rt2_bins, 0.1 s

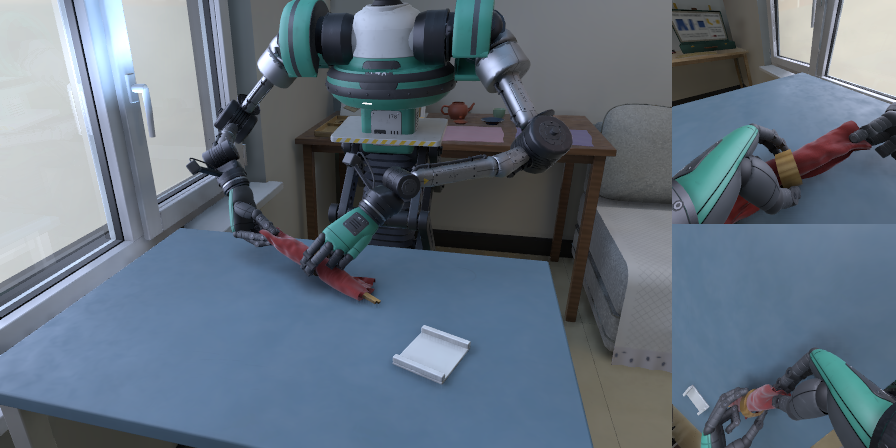R 443 -153 63, 28 93 -22, 21 -29 -93, 0, tips 16 36 126, 24 50 126, 7 50 127, -10 43 56, -22 42 51. L 478 -40 36, -13 -55 -82, -96 27 -3, 46, tips 15 -16 124, 23 -77 125, 7 -77 125, -10 -42 56, -22 -42 51. Base. Camera 1291 264 478, -88 -29 -39, -30 95 -3

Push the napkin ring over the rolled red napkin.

0 126 129 128 124 116 131 255 128 128 128 128 128 128 128 128 128 128 128 128 128 128 128 125 128 128 133 119 129 171 128 128 128 128 128 128 128 128 128 128 128 128 128 128 128 128 128 128
